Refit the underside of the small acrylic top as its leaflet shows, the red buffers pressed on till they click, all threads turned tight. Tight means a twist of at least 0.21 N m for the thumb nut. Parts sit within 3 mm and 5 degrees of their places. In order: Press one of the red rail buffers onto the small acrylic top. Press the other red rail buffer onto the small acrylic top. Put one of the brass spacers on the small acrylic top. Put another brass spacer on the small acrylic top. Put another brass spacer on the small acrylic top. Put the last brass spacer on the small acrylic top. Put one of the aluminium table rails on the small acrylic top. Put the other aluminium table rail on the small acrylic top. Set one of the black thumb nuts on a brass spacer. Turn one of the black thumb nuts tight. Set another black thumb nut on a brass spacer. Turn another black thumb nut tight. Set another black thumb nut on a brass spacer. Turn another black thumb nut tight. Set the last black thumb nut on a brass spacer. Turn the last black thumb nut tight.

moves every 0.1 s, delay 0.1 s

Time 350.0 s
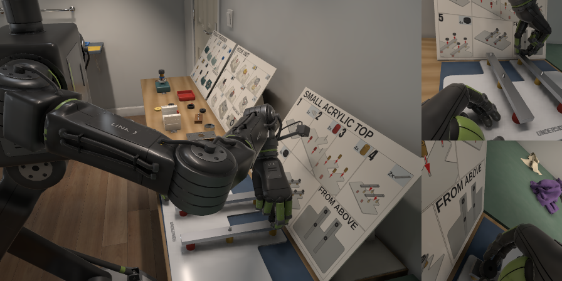C528 R536620385500600499519499402023t516528624i523566625m506566625r490543556l478541551e496563345 L475626415518570431403502477019t515471624i524436625m506437625r490460566l479461560e387620489

Lm499496502
R499499500500500500500i500501500
Rt500499500
R500498500500490500500e500491493
R501496500500469500500
R502495499500453499500t500498500i500499500r500499502l500499502e491481466 Lm499496503
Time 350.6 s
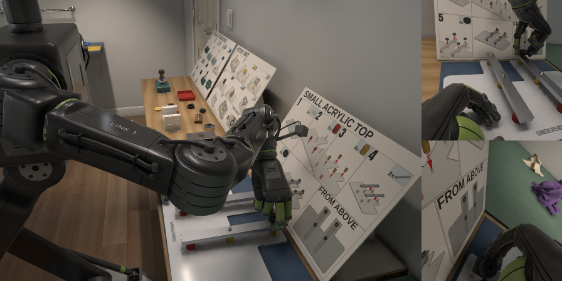C528 R536620386500600499526500403029t515525624i523569625m506569625r490543556l478541551e496562344 L475626415518570431403502477019t515471624i524436625m506436625r490460566l479461560e387620489

R500497499500447499500i501500500m500501500r500499504l501497503
R499498500500446499500l500498505 Lm499495503
R499499500500446499500i501501500r500499506l500499503
R500498500500446499500r500499505l500500502e474488459 Lm500495502
R500498500500447499500r500499505l501500502
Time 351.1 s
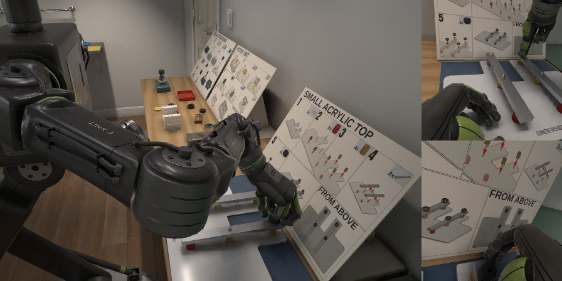C528 R536620385500600499594500466031t515524624i524569625m506570625r490541561l478539556e488554324 L475626415518570431403502477019t515471624i524436625m506436625r490460566l479461560e387620489

R500498500501450499500r500500502
R500498500501456500500r500500502l500500502e482488479
R501499500500460500500r500500501l500500502
R502499500500464499500
R501499500501468499500
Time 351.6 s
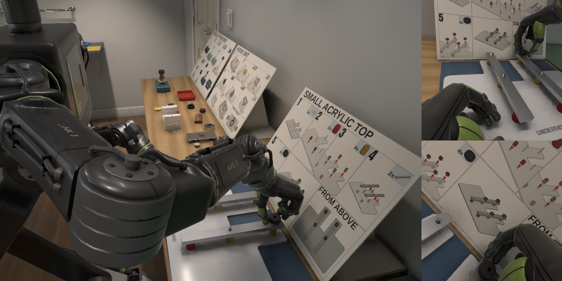C528 R535620385499600499585501552031t515524624i524570625m506570625r490540566l479539558e478548311 L475626415518570431403502477020t515471624i524436625m506436625r490460566l479461560e387620489

R501498500501470500500 Lm499495503
R502498500500471500500
R501499501500470499500
R500500501500468500500e506517508
R500499501500467500500e508522511
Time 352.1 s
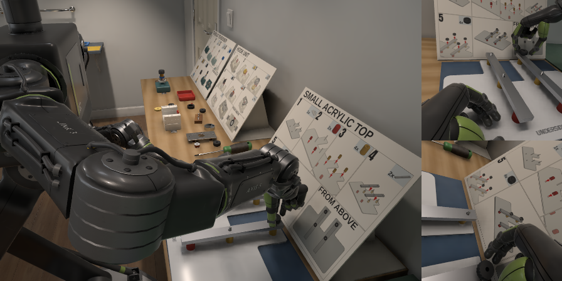C528 R536619385500600499543500590031t515524624i524570625m506570625r490540566l479539559e479548311 L475626415518570431403502477020t515471624i524436625m506436625r490460566l479461560e387620489

R499500501500461500500
R499500501500452499500
R500500501500447499500 L499506500
R500501501500446500500
R500500501500446500500 Lm500494503
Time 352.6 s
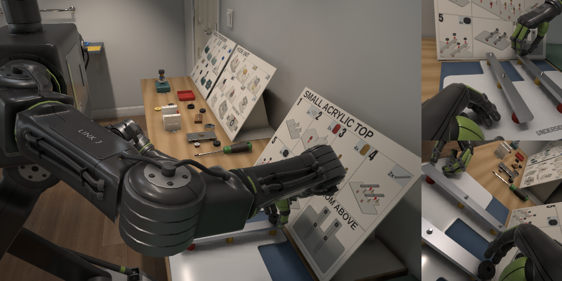C528 R536620385501600500465500594031t515524624i524570625m506570625r490540566l479539559e487557324 L475626415518570431403502477019t515471624i524436625m506436625r490460566l479461560e387621489

R499500501499447499500e524494550
R499499501499462499500
R500498500498484499500
hold
Lm499493503
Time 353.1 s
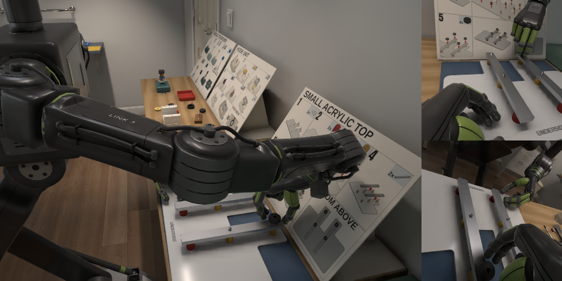C528 R536620385500600501411499545031t515524624i524570625m506570625r490540566l479539559e497557343 L475626415517570431403502477019t515471624i524436625m507436625r490460566l479461560e387620489

R500499500500500500500
hold
Rt500504500i500496500m500496500 Lm499493503
hold
Rt500504500i500496500m500496500
Rt500499500i500496500m500496500
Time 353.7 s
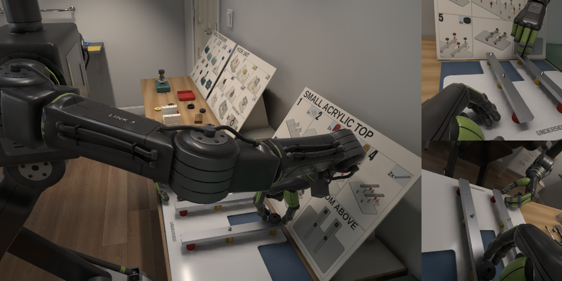C528 R536619385500600501411500545026t515526624i524567625m506567625r490540566l479539559e497556343 L475626415518570431403502477019t515471624i524436625m506436625r490460566l479461560e387620489

Rt501506499i499498500
Rt502522493i498491497m500491496r500500497l500501498
Rt504536485i498484494m499485492l501500497 Lm500492503
Rt504536484i498483493m499484492r500500497l501501497
R499499501500506500500t505534486i498483494r500500497l501501498
R499498501500526500500t504532487i497484495m500485494r500500497l500500498
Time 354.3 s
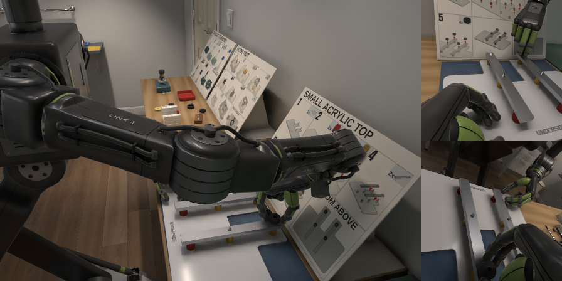C528 R536620385500600501411500545019t514530623i524564624m505563624r490540563l479539556e497556343 L475626415518570431403502477019t515471624i524436625m506436625r490460566l479461560e387620489

R500498500500545500500t504530488i497486495m500486494r500500497l500500498e482499457
R500498500500553500500t503527490i497487496m500488495r500500497l500500498
R500498500500554500500t502522492i498489497m500490496l500501498
R500498500501554500500t502519494i499491497m500492497r500501497l500501498e470493456 Lm499492503
R500498500501551500500t502517495m500493497l500501498
